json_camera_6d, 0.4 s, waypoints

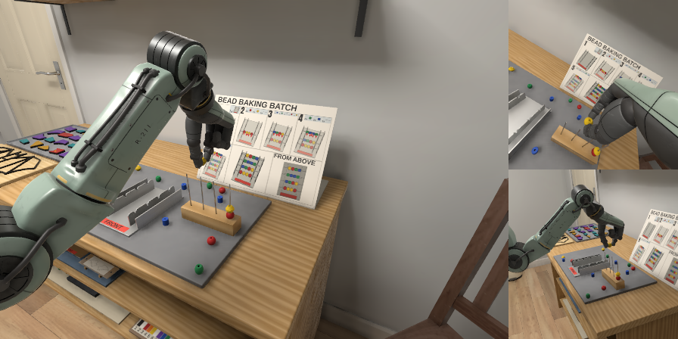R -119 -29 626, -16 84 51, 42 -41 81, 6, tips 20 37 149, 21 71 151, 8 53 79, -13 50 71. Base. Camera 1208, 1 -89 -45
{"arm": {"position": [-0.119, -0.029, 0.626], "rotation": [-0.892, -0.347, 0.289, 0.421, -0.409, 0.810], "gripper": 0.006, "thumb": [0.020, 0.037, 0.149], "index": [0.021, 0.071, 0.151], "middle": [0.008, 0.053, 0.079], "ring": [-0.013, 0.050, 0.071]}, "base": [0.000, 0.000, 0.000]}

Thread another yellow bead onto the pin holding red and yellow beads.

{"arm": {"position": [-0.044, -0.003, 0.588], "rotation": [-0.880, -0.358, 0.311, 0.446, -0.399, 0.802], "gripper": 0.000, "thumb": [0.021, 0.044, 0.147], "index": [0.023, 0.065, 0.149], "middle": [0.008, 0.053, 0.079], "ring": [-0.013, 0.050, 0.071]}, "base": [0.000, 0.000, 0.000]}
